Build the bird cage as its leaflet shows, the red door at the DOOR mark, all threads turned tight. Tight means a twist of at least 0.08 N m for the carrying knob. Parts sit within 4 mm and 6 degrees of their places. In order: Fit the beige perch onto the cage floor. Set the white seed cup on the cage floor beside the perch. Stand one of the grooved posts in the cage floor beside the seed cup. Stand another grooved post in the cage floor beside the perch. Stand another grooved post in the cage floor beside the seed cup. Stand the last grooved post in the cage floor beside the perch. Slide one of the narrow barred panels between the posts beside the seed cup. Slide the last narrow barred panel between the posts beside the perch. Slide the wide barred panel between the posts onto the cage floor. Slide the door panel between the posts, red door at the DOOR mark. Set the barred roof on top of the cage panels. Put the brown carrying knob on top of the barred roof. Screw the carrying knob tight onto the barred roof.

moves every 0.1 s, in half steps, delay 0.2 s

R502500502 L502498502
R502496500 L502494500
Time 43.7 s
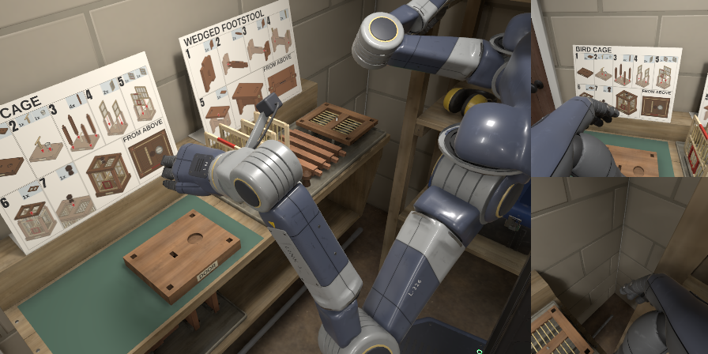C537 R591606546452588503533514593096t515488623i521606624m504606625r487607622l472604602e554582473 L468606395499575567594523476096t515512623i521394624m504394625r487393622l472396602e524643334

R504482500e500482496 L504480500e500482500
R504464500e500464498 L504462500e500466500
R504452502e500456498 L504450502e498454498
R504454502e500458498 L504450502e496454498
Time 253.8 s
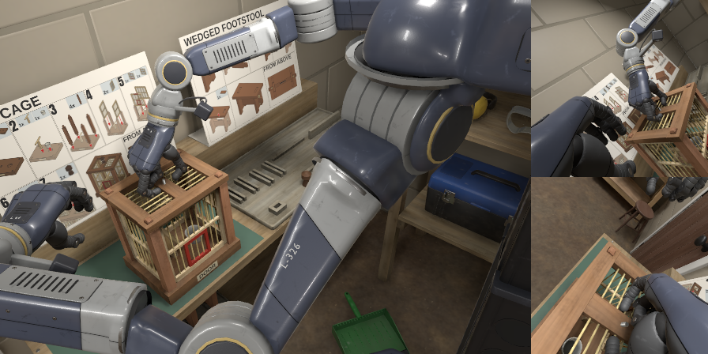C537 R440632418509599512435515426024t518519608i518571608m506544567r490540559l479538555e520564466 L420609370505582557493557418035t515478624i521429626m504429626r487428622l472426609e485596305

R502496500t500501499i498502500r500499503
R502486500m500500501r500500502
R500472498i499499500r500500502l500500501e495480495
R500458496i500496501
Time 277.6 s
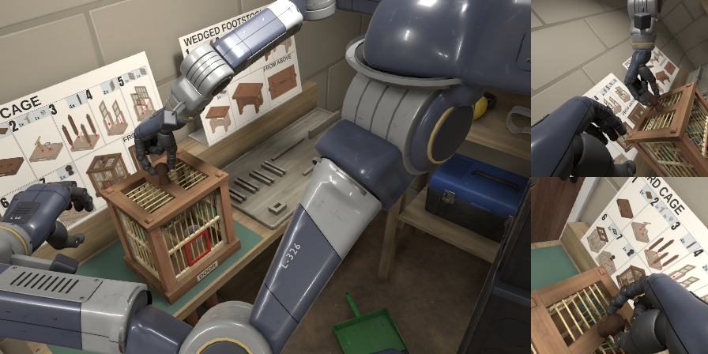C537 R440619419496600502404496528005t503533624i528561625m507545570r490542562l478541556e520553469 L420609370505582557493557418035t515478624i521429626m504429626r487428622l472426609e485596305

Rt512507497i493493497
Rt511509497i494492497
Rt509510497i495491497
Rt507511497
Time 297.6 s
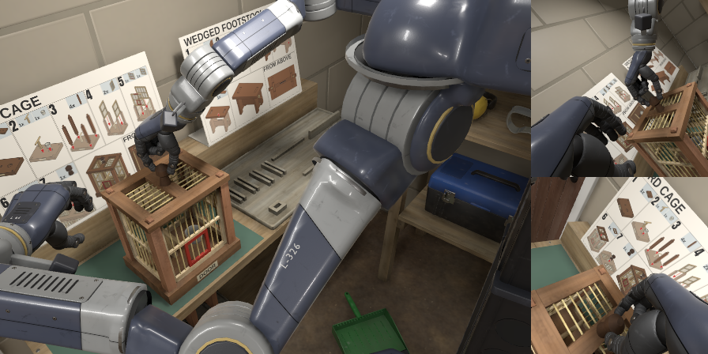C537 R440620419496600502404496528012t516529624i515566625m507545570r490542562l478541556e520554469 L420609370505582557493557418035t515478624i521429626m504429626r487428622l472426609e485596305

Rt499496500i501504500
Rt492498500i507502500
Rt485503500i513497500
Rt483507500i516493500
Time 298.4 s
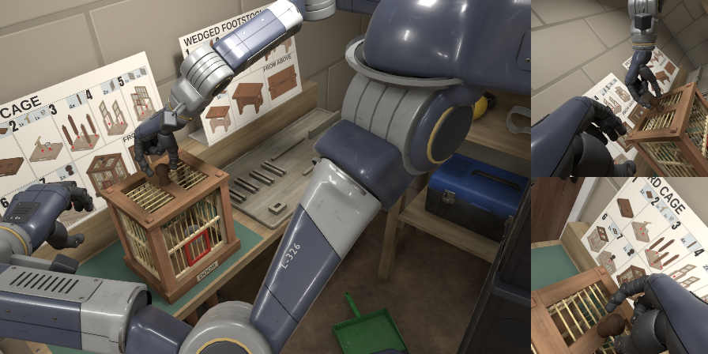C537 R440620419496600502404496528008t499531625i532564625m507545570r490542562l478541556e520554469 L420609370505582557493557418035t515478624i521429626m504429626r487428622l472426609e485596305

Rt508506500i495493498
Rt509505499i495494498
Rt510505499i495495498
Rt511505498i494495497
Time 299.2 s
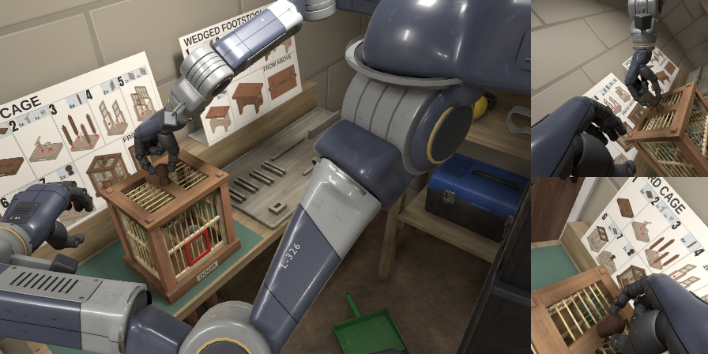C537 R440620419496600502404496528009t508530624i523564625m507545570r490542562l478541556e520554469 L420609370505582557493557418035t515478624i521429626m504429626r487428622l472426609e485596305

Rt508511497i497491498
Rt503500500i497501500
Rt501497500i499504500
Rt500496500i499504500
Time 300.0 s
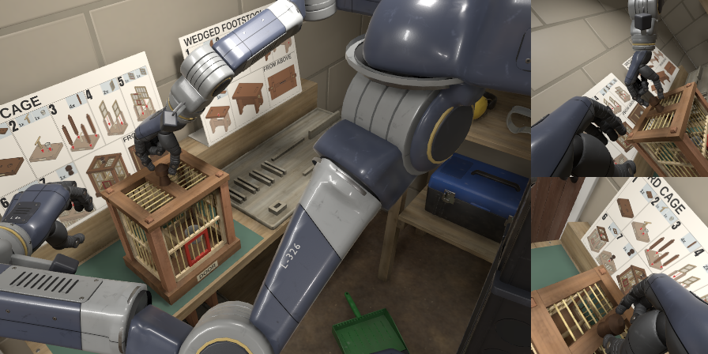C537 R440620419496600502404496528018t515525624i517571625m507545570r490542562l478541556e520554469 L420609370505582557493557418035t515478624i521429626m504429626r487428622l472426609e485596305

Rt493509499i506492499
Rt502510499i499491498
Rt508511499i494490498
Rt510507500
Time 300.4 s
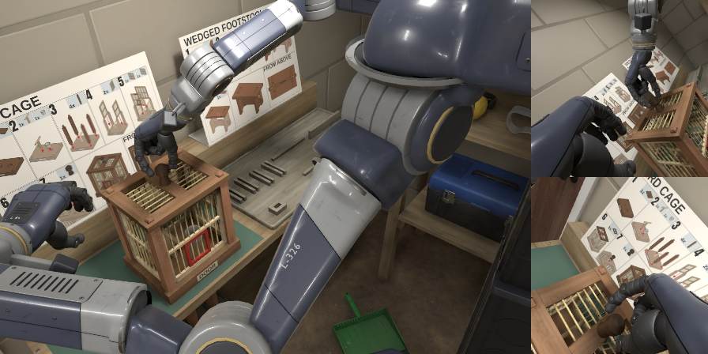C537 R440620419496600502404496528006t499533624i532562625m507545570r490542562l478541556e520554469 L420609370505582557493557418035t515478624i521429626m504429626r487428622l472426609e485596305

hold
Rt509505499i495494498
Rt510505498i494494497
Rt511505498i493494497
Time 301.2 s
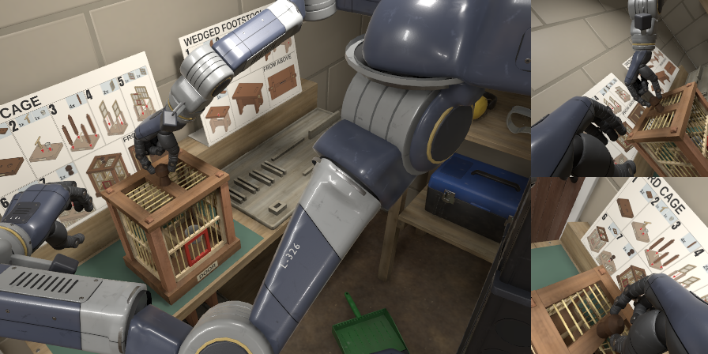C537 R440620419496600502404496528010t509530624i522565625m507545570r490542562l478541556e520554469 L420609370505582557493557418035t515478624i521429626m504429626r487428622l472426609e485596305

Rt504500500i496500500
Rt502498500i498503500
Rt501496500i499504500
Rt498497500i502503500
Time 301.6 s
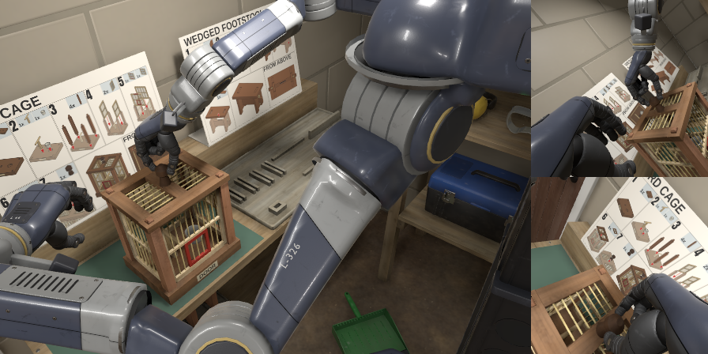C537 R440620419496600502404496528013t517528624i515567625m507545570r490542562l478541556e520554469 L420609370505582557493557418035t515478624i521429626m504429626r487428622l472426609e485596305

Rt491499500i508501500
Rt484503500i514497500
Rt483507500i515493500
Rt490508500i510492500
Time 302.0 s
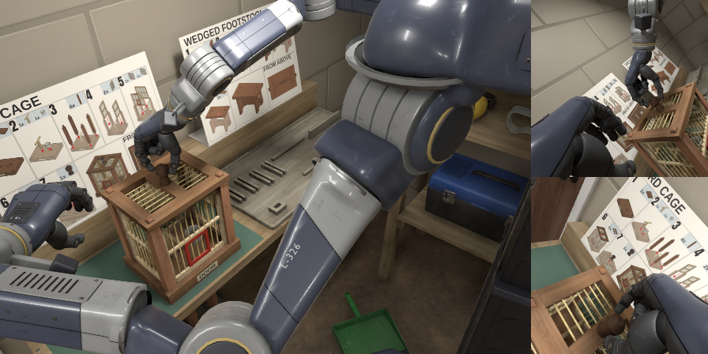C537 R440620419496600502404496528018t512525624i520570625m507545570r490542562l478541556e520554469 L420609370505582557493557418035t515478624i521429626m504429626r487428622l472426609e485596305

Rt499510499i502491499
Rt507511499i496490498
Rt508510498i494490497
Rt508506500i495493498
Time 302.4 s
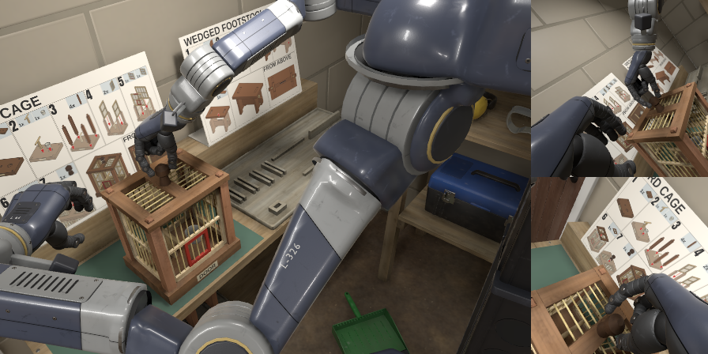C537 R440620419496600502404496528004t500534624i531561625m507545570r490542562l478541556e520554469 L420609370505582557493557418035t515478624i521429626m504429626r487428622l472426609e485596305

Rt509505500i495494498
Rt510505499i494494498
Rt511505498i494495497
Rt512506497i493494497
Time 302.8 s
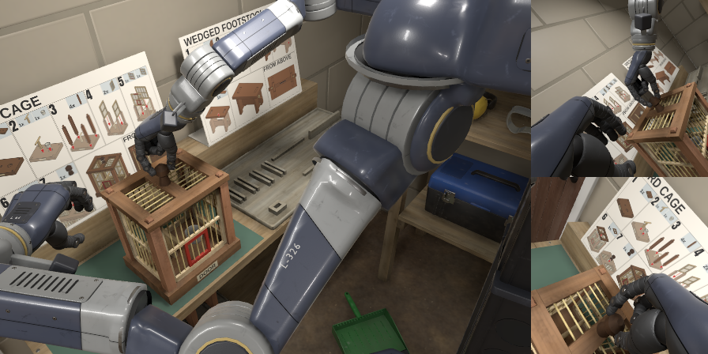C537 R440620419496600502404496528004t502534625i528561625m507545570r490542562l478541556e520554469 L420609370505582557493557418035t515478624i521429626m504429626r487428622l472426609e485596305

Rt512507497i493493497
Rt511508497i493492497
R504498500t510510498i494491498
hold
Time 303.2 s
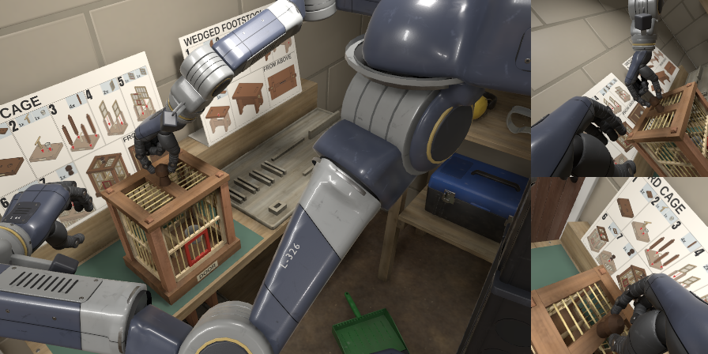C537 R440620419496600502404496528011t511529624i521565625m507545570r490542562l478541556e520554469 L420609370505582557493557418035t515478624i521429626m504429626r487428622l472426609e485596305

Rt503499500i497502500
Rt501496500i499504500
Rt500496499
Rt494497500i505502500
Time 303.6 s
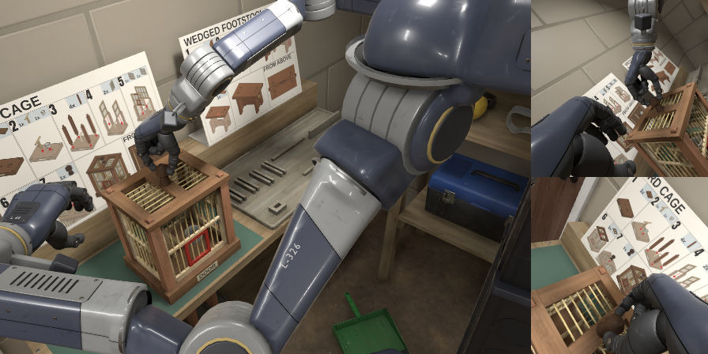C537 R440620419496600502404496528014t517528625i515568626m507545570r490542562l478541556e520554469 L420609370505582557493557418035t515478624i521429626m504429626r487428622l472426609e485596305

Rt487501500i512498500
Rt483506500i516494500
Rt487509499i513492499
Rt495509500i505492499
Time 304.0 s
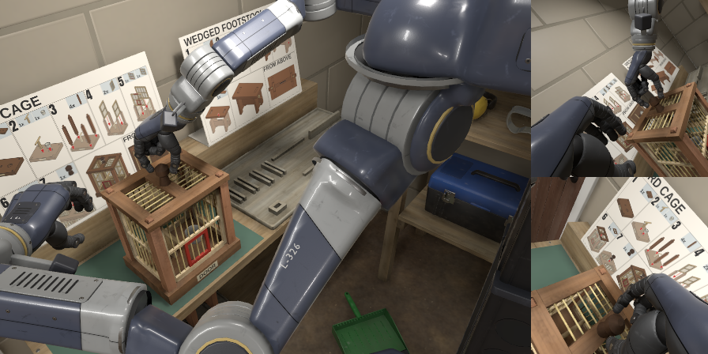C537 R440620419496600502404496528017t508525624i523569626m507545570r490542562l478541556e520554469 L420609370505582557493557418035t515478624i521429626m504429626r487428622l472426609e485596305

Rt503510499i498491498
Rt508510499i494490498
Rt509507500
Ri495494498
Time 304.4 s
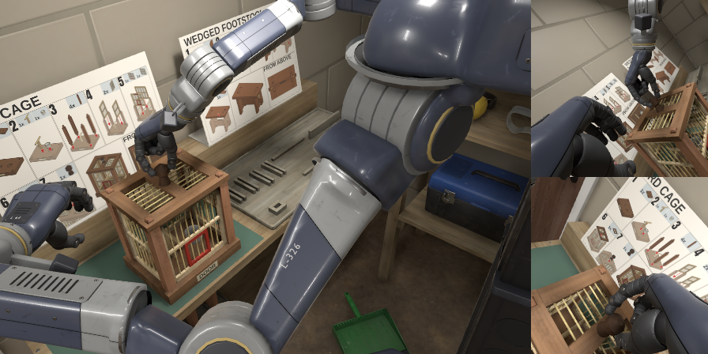C537 R440620419496600502404496528003t501535624i531560625m507545570r490542562l478541556e520554469 L420609370505582557493557418035t515478624i521429626m504429626r487428622l472426609e485596305

Rt509505499i495495498
Rt510506498i494495497
Rt511506498i493495498
Rt511507497i492494497
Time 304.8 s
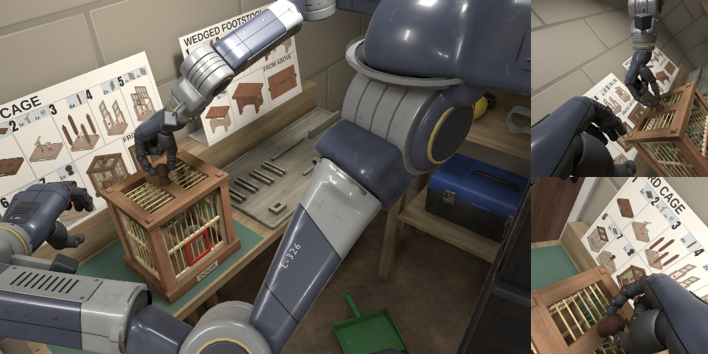C537 R440620419496600502404496528005t504533625i528562625m507545570r490542562l478541556e520554469 L420609370505582557493557418035t515478624i521429626m504429626r487428622l472426609e485596305

Rt512508497i493493497
Rt511509497i494491497
hold
Rt504500500i497501500
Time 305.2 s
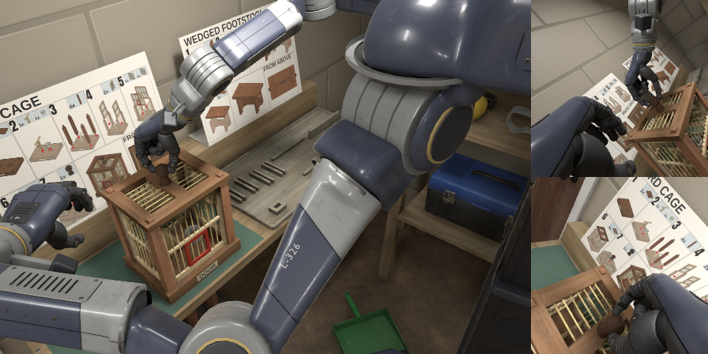C537 R440620419496600502404496528012t512529624i519566625m507545570r490542562l478541556e520554469 L420609370505582557493557418035t515478624i521429626m504429626r487428622l472426609e485596305

Rt502497500i499503500
Rt501496500i499504500
Rt497497500i503503500
Rt489499500i509500500
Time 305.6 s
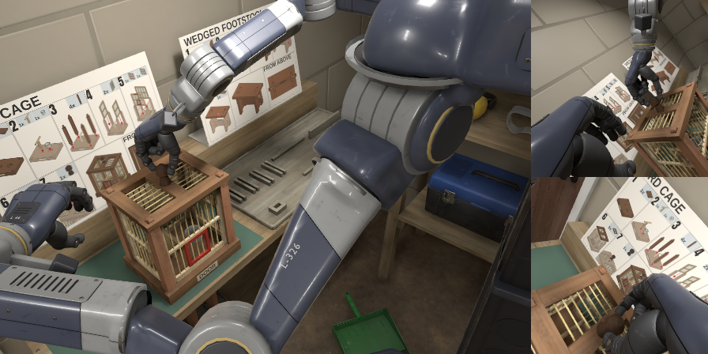C537 R440620419496600502404496528015t518527624i515569625m507545570r490542562l478541556e521554469 L420609370505582557493557418035t515478624i521429626m504429626r487428622l472426609e485596305

Rt484504500i515496500
Rt484508500i515493500
Rt491509499i508492499
Rt500510499i500491499
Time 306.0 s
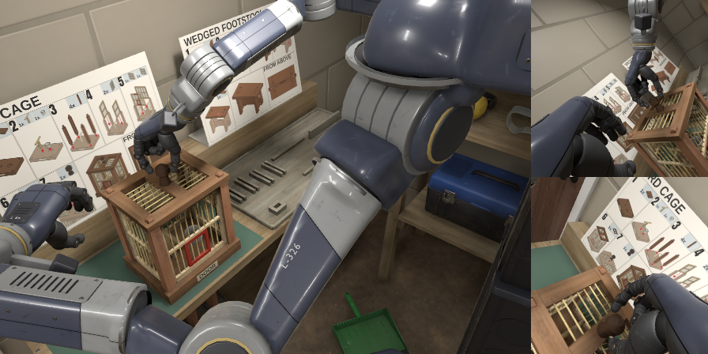C537 R440620419496600502404496528015t505526625i527568625m507545570r490542562l478541556e520554469 L420609370505582557493557418035t515478624i521429626m504429626r487428622l472426609e485596305

Rt507511499i495489498
Rt508510499i494490498
Rt508506499i495494498
Rt509505499i495495498
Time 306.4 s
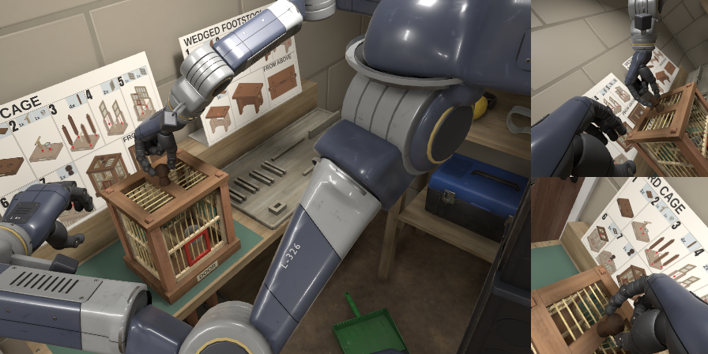C537 R440620419496600502404496528002t501535624i530559625m507545570r490542562l478541556e520554469 L420609370505582557493557418035t515478624i521429626m504429626r487428622l472426609e485596305

Rt510505499i494495498
Rt511505498i493495497
Rt512506498i493494497
Rt512508497i493493497
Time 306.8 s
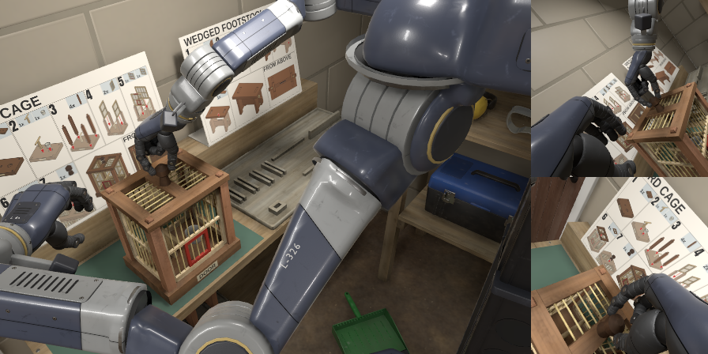C537 R440620419496600502404496528006t504532624i527562625m507545570r490542562l478541556e520554469 L420609370505582557493557418035t515478624i521429626m504429626r487428622l472426609e485596305

Rt511509497i494492497
Rt509510497i495491497
Rt507511497i497491498
Rt503498500i498502500
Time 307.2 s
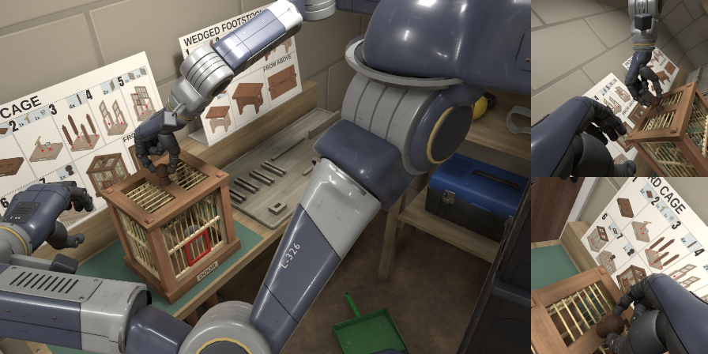C537 R440620419496600502404496528012t514529624i518566625m507545570r490542562l478541556e520554469 L420609370505582557493557418035t515478624i521429626m504429626r487428622l472426609e485596305

Rt501495500i499505500
Rt499495500i501504500
Rt492498500i506502500
Rt485503500i513497500
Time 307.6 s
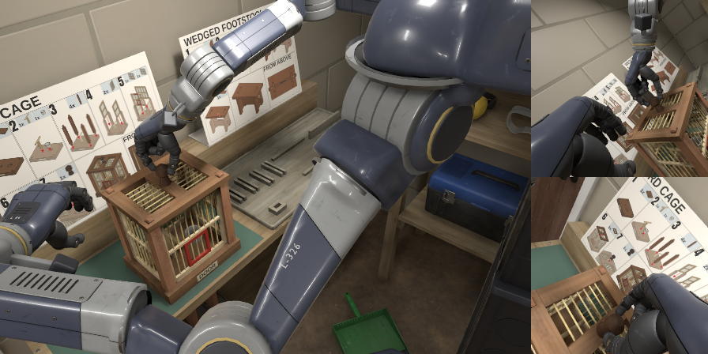C537 R440620419496600502404496528016t517526624i515569625m507545570r490542562l478541556e520554469 L420609370505582557493557418035t515478624i521429626m504429626r487428622l472426609e485596305

Rt483507500i516493500
Rt488509500i511492500
Rt497509499i503492499
Rt505510499i496490498
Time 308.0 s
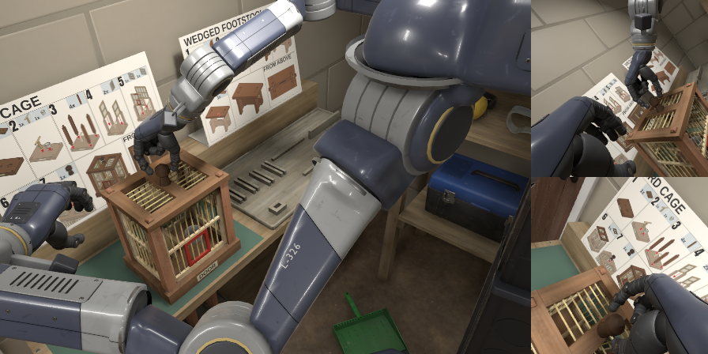C537 R440620419496600502404496528012t501528624i530566625m507545570r490542562l478541556e520554469 L420609370505582557493557418035t515478624i521429626m504429626r487428622l472426609e485596305

Rt508510499i494490498
Rt508506500i495493498
Rt509505500
Rt510505499i495495498
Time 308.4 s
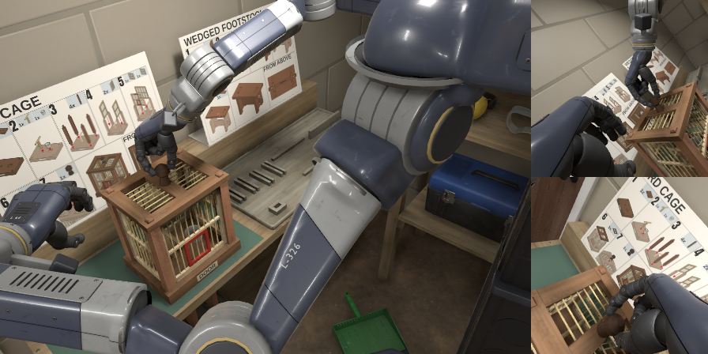C537 R440620419496600502404496528002t501535624i529560625m507545570r490542562l478541556e520554469 L420609370505582557493557418035t515478624i521429626m504429626r487428622l472426609e485596305

Rt511505498i494495497
Rt512506498i493494497
R504500500t512507497i493493497
Rt511508497i493492497
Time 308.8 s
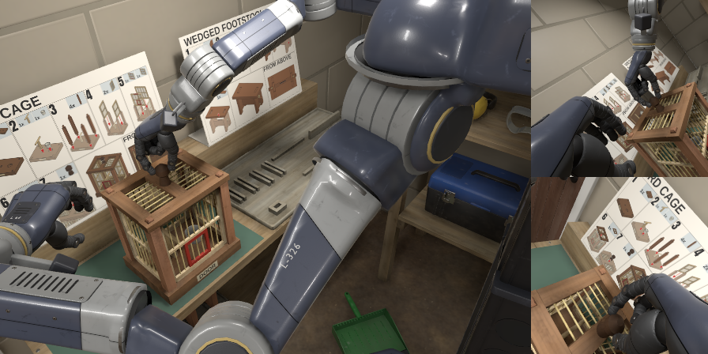C537 R440620419496600502404496528008t505531624i526563625m507545570r490542562l478541556e520554469 L420609370505582557493557418035t515478624i521429626m504429626r487428622l472426609e485596305

Rt510510497i494491497
Ri496491498
Rt503500500i497501500
Rt502496500i499504500
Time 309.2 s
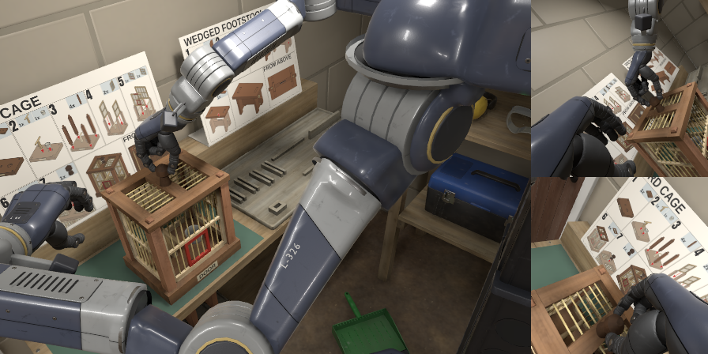C537 R440620419496600502404496528012t515528624i516566625m507545570r490542562l478541556e521554469 L420609370505582557493557418035t515478624i521429626m504429626r487428622l472426609e485596305

Rt501495500i500504500
Rt496497500i504503500
Rt488501500i511499500
Rt483505500i516495500
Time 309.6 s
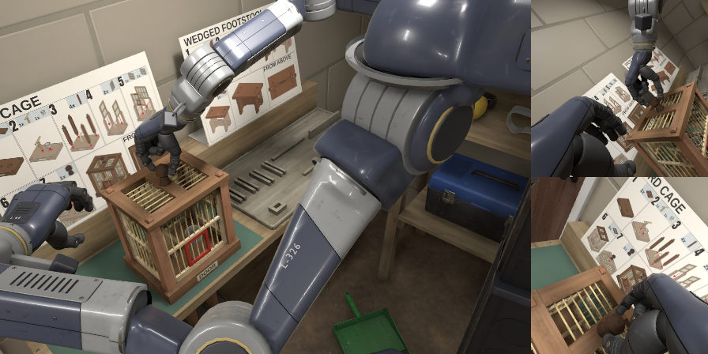C537 R440620419496600502404496528018t517525624i515570625m507545570r490542562l478541556e521554469 L420609370505582557493557418035t515478624i521429626m504429626r487428622l472426609e485596305

Rt485508500i514492500
Rt493509499i506492499
Rt502510499i498491498
Rt507511499i494490498
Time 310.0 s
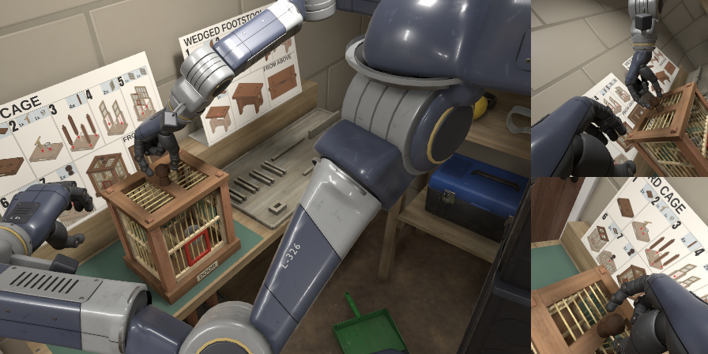C537 R440620419496600502404496528010t500530624i532565625m507545570r490542562l478541556e520554469 L420609370505582557493557418035t515478624i521429626m504429626r487428622l472426609e485596305

Rt509507500
Ri496494499
Rt509505499i495494498
Rt510505498i494494497
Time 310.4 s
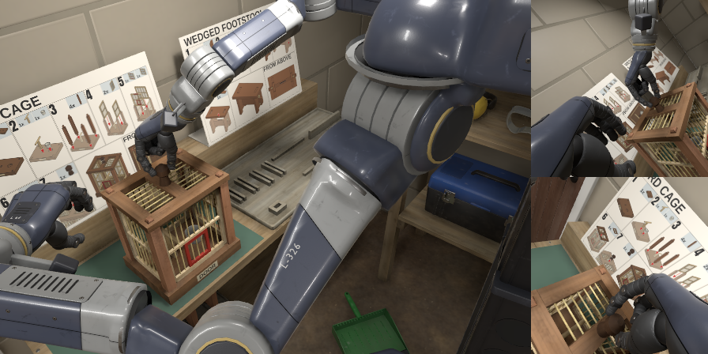C537 R440620419496600502404496528003t502535624i529560625m507545570r490542562l478541556e520554469 L420609370505582557493557418035t515478624i521429626m504429626r487428622l472426609e485596305

R502500500t511505498i493494497
Rt512506498i493494497
Rt511508498i492493498
Rt511509497i493492497
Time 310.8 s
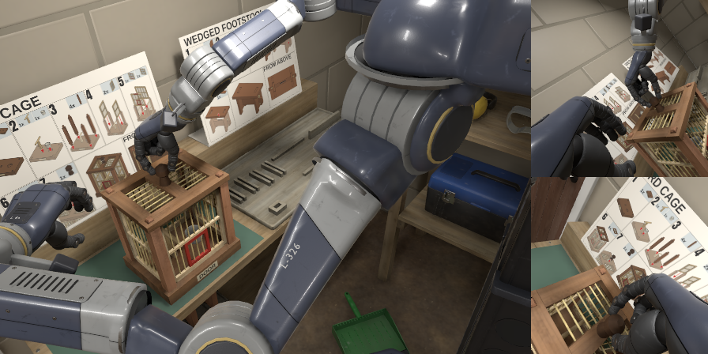C537 R440620419496600502404496528009t506530624i525563625m507545570r490542562l478541556e520554469 L420609370505582557493557418035t515478624i521429626m504429626r487428622l472426609e485596305

Rt509510497
Rt505500500i497500500
Rt502498500i499503500
Rt501496500i499505500
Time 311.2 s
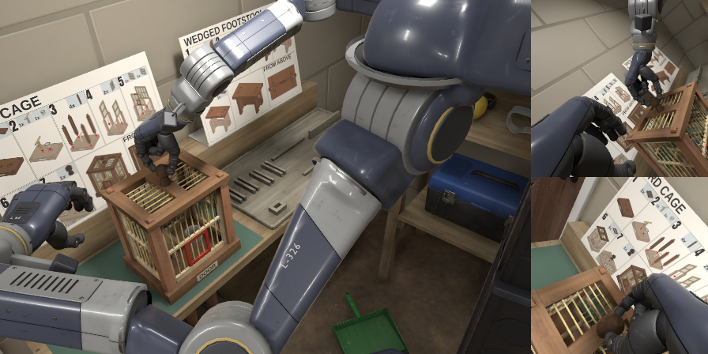C537 R440620419496600502404496528012t516528624i515566625m507545570r490542562l478541556e520554469 L420609370505582557493557418035t515478624i521429626m504429626r487428622l472426609e485596305

Rt498497500i502503500
Rt491499500i508501500
Rt484503500i514496500
Rt483507500i515493500
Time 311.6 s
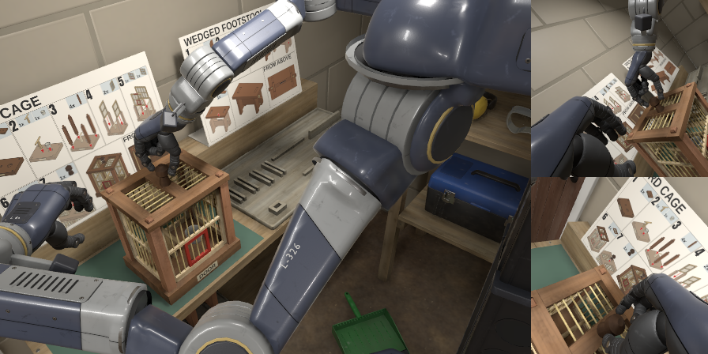C537 R440620419496600502404496528018t516525624i516571625m507545570r490542562l478541556e520554469 L420609370505582557493557418035t515478624i521429626m504429626r487428622l472426609e485596305

Rt490508499i510492499
Rt499510499i502491499
Rt506511499i495490498
Rt508510499i493490498
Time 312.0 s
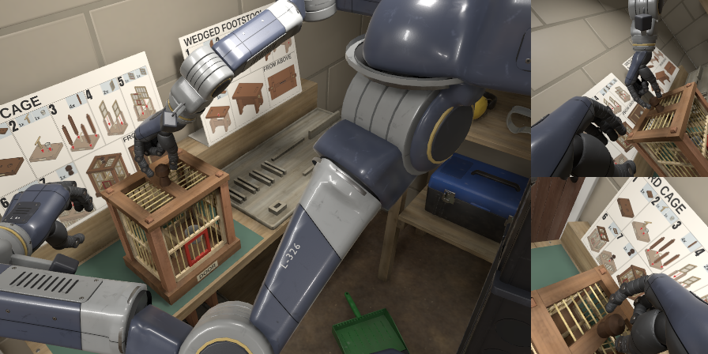C537 R440620419496600502404496528008t499531624i532563625m507545570r490542562l478541556e520554469 L420609370505582557493557418035t515478624i521429626m504429626r487428622l472426609e485596305

Rt509506500i495493498
Ri495494498
Rt510505499i495495498
Rt511506498i494495497
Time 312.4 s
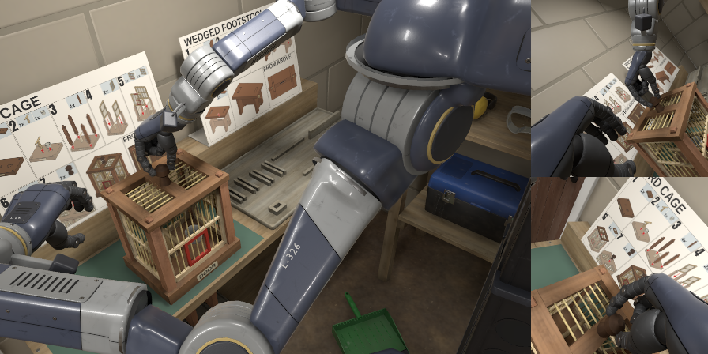C537 R440620419496600502404496528003t502534624i529560625m507545570r490542562l478541556e520554469 L420609370505582557493557418035t515478624i521429626m504429626r487428622l472426609e485596305

Rt512506498i493494497
Rt512507497i493493497
Rt512508497i493492497
Rt512509497i494492497
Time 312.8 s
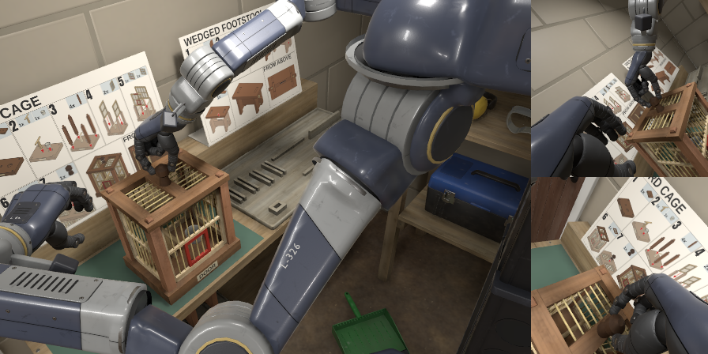C537 R440620419496600502404496528009t506531624i523564625m507545570r490542562l478541556e520554469 L420609370505582557493557418035t515478624i521429626m504429626r487428622l472426609e485596305

Rt511510498
Rt508499500i498502500
Rt507496500i499505500
Rt503496500
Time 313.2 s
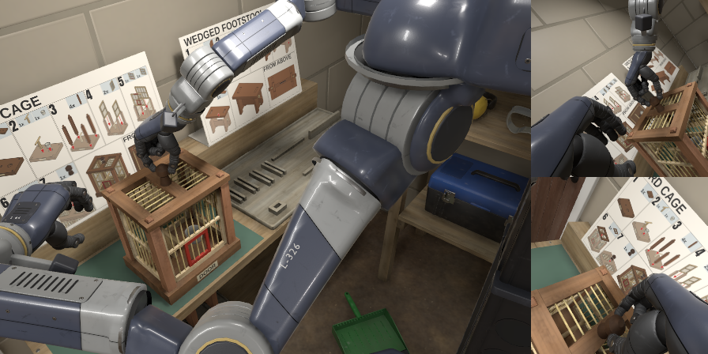C537 R440620419496600502404496527012t512528624i515566625m507545570r490542562l478541556e520554469 L420609370505582557493557418035t515478624i521429626m504429626r487428622l472426609e485596305

Rt494497500i505503500
Rt487501500i512499500
Rt483506500i516494500
Rt486509500i512492500
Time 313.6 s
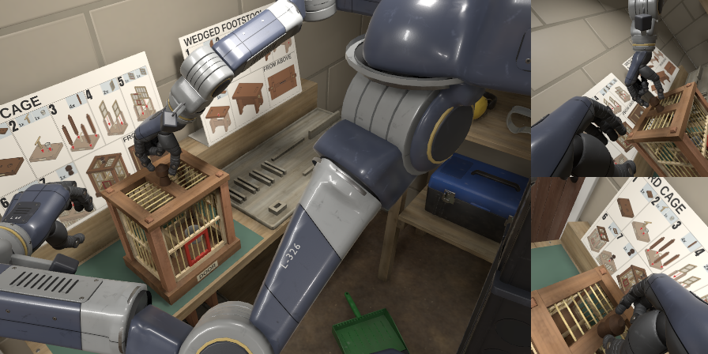C537 R440620419496600502404496528018t514524624i518570625m507545570r490542562l478541556e520554469 L420609370505582557493557418035t515478624i521429626m504429626r487428622l472426609e485596305

Rt495509500i505492500
Rt503510499i497491498
Rt508511499i494489498
Rt509507499i495493498
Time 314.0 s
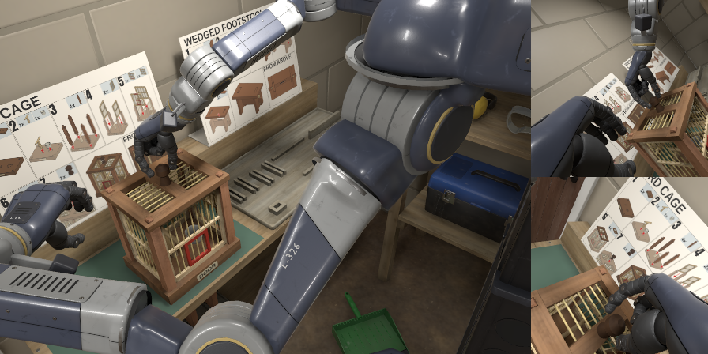C537 R440620419496600502404496528006t499533624i532562625m507545570r490542562l478541556e520554469 L420609370505582557493557418035t515478624i521429626m504429626r487428622l472426609e485596305

hold
Rt509505499i495495498
Rt510505499i494495498
Rt512505498i493495497
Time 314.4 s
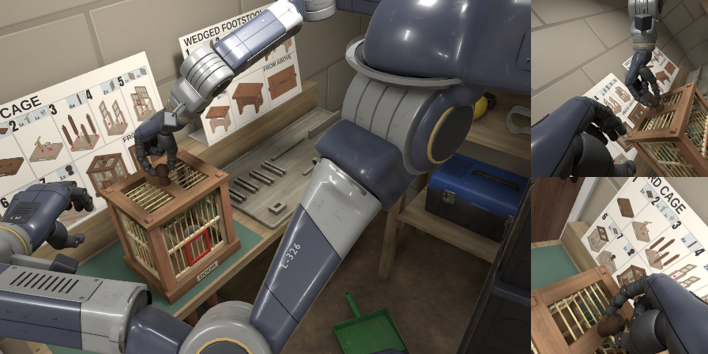C537 R440620419496600502404496528003t502534624i529560625m507545570r490542562l478541556e520554469 L420609370505582557493557418035t515478624i521429626m504429626r487428622l472426609e485596305

Rt513506498i493495497
Rt512507498i493494498
Rt509507497i494494498
Rt506506498
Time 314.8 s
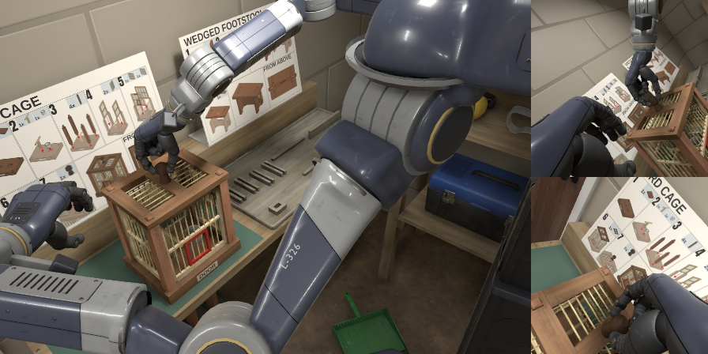C537 R440620419496600502404496527006t512532624i522562624m507545570r490542562l478541556e520554469 L420609370505582557493557418035t515478624i521429626m504429626r487428622l472426609e485596305

Rt501494501i497505501
Rt499489502i497509501
Rt499488502i498510501
Rt496493500i502506500
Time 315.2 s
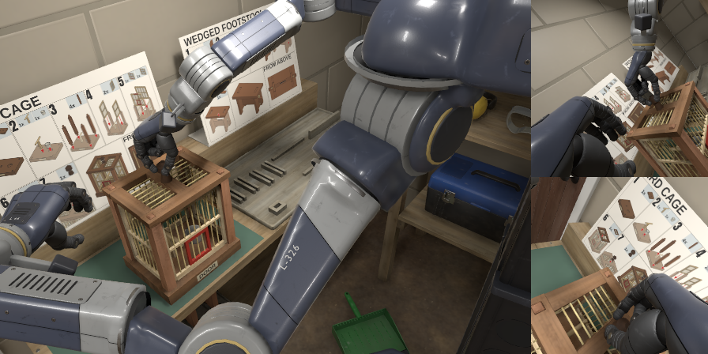C537 R440620419496600502404496527005t519534623i516563625m507545570r490542562l478541556e520554469 L419609370505582557493557418035t515478624i521429626m504429626r487428622l472426609e485596305

Rt489498500i509501500
Rt483504500i515496500
Rt484507500i515492500
Rt491509500i508492500
